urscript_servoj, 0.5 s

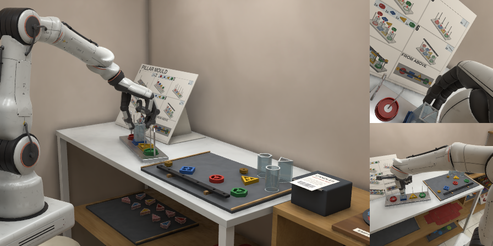R joints -6 3 112 -54 49 56, 634 -29 892, 4 -3 -100, 79 -61 5, 37, tips 21 37 177, 34 95 178, 9 95 178, -15 61 79, -32 59 73. Torso joints 339. Base. Camera -880 -1125 1350, 84 49 -24, 51 -86 0
servoj([-0.0982, 0.0500, 1.9494, -0.9448, 0.8494, 0.9816])
rq_move(186)
set_thumb([0.021, 0.037, 0.177])
set_index([0.034, 0.095, 0.178])
set_middle([0.009, 0.095, 0.178])
set_ring([-0.015, 0.061, 0.079])
set_little([-0.032, 0.059, 0.073])
set_torso([0.339])
set_base([0.000, 0.000, 0.0000])

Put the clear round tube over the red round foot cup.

servoj([-0.0460, -0.0157, 1.8827, -0.8701, 0.9432, 0.7905])
rq_move(138)
set_thumb([0.021, 0.024, 0.177])
set_index([0.034, 0.108, 0.178])
set_middle([0.009, 0.108, 0.178])
set_ring([-0.015, 0.057, 0.090])
set_little([-0.030, 0.057, 0.079])
set_base([0.000, 0.000, -0.0001])
